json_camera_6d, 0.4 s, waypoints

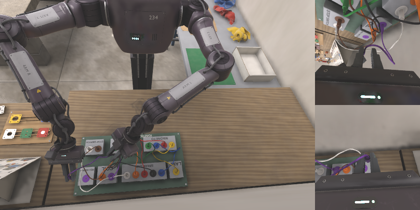R -332 277 620, 0 97 23, -99 3 -11, 11. L -188 209 665, -64 67 37, 57 74 -36, 18. Base. Camera 1722, 9 -49 -87
{"right": {"position": [-0.332, 0.277, 0.620], "rotation": [0.116, 0.231, -0.966, -0.993, 0.031, -0.112], "gripper": 0.011}, "left": {"position": [-0.188, 0.209, 0.665], "rotation": [0.518, 0.023, 0.855, 0.566, 0.740, -0.363], "gripper": 0.018}, "base": [0.000, 0.000, 0.000]}

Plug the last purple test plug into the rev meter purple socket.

{"right": {"position": [-0.319, 0.289, 0.644], "rotation": [0.117, 0.230, -0.966, -0.993, 0.029, -0.113], "gripper": 0.000}, "left": {"position": [-0.178, 0.199, 0.657], "rotation": [0.518, 0.023, 0.855, 0.567, 0.740, -0.363], "gripper": 0.018}, "base": [0.000, 0.000, 0.000]}
